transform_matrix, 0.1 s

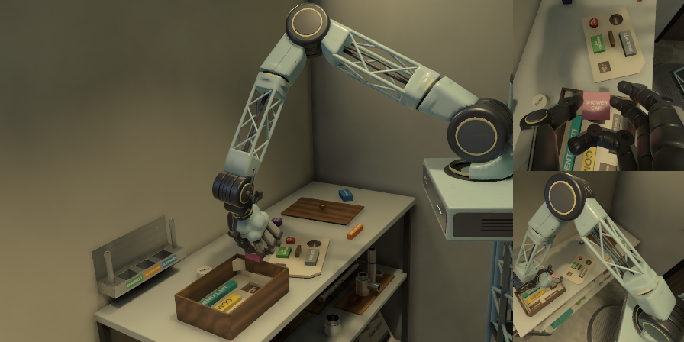R 642 -94 137, -10 -52 -85, -93 35 -10, 46, tips 0 -39 176, 30 41 178, 0 30 179, -30 -25 119. Camera 395 1313 838, 16 -94 -31, -99 -14 -6
matrix: -0.352 -0.931 -0.100 0.642 -0.780 0.351 -0.517 -0.094 0.517 -0.104 -0.850 0.137; gripper: 0.046; thumb: 0.000 -0.039 0.176; index: 0.030 0.041 0.178; middle: 0.000 0.030 0.179; ring: -0.030 -0.025 0.119

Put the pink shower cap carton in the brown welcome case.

matrix: -0.397 -0.888 -0.233 0.658 -0.772 0.460 -0.439 -0.070 0.497 0.006 -0.868 0.102; gripper: 0.031; thumb: 0.000 -0.035 0.176; index: 0.030 0.040 0.178; middle: 0.000 0.024 0.178; ring: -0.030 -0.025 0.120
